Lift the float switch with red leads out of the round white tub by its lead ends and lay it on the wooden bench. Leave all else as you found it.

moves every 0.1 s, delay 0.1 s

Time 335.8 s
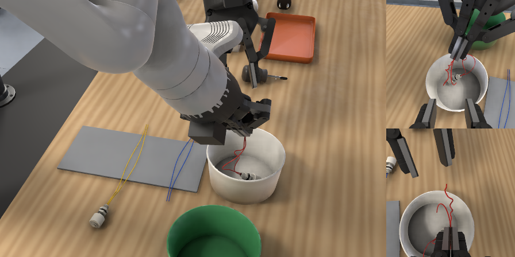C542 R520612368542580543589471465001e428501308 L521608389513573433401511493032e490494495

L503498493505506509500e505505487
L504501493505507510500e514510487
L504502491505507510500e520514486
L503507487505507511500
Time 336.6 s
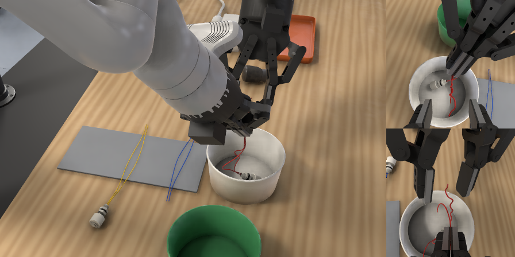C542 R519612368542580543589471465001e428501309 L523611380482581444402485510041e502506481

L500505496500500500460
R500500500
L500500499
L500500500
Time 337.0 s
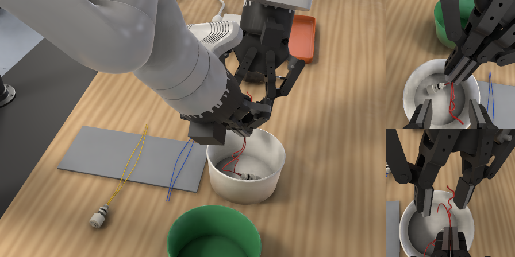C542 R519612368542580543589471465001e428501308 L522614378481581444402484510041e503507480

hold
hold
hold
hold
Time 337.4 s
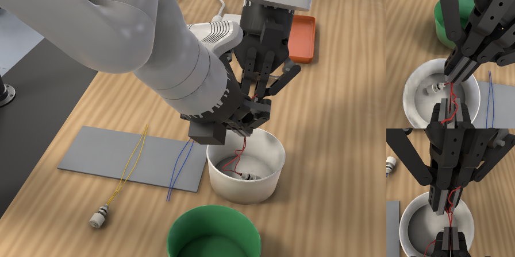C542 R520612368542580543589471465001e428501308 L522614378481581444402484510000e503507480

hold
hold
hold
hold
hold
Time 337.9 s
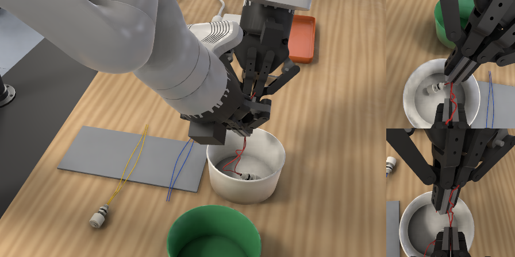C542 R520612368542580543589471465001e428501308 L522613378481581444402485510000e503506480

hold
hold
hold
hold
